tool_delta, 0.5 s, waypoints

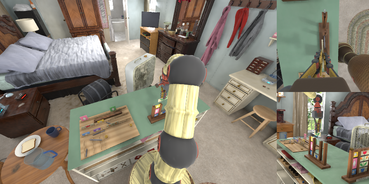R 222 669 637, 6 100 3, 41 1 -91, 3. Base. Camera 950, 0 69 72, 100 0 0

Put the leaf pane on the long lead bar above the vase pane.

R532513508500501500497 B501500500
